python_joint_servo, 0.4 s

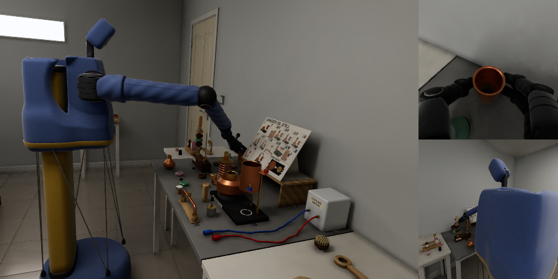R joints 91 17 -122 74 -18 -18 -150, 1089 50 84, 68 34 -65, 44 -90 -1, 53, tips 0 -38 176, 15 36 177, -15 38 177. Torso joints 723. Base. Camera 149 -1737 656, 34 91 -23, 94 -33 7
arm.servo_j([1.585, 0.293, -2.125, 1.296, -0.309, -0.323, -2.618])
arm.gripper.move(0.053)
arm.move_thumb(0.000, -0.038, 0.176)
arm.move_index(0.015, 0.036, 0.177)
arm.move_middle(-0.015, 0.038, 0.177)
torso.move(0.723)
base.move(0.000, 0.000, 0.000)

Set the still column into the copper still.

arm.servo_j([1.595, 0.296, -2.121, 1.304, -0.318, -0.322, -2.613])
arm.gripper.move(0.035)
arm.move_thumb(0.000, -0.008, 0.167)
arm.move_index(0.015, 0.013, 0.171)
arm.move_middle(-0.015, 0.012, 0.171)
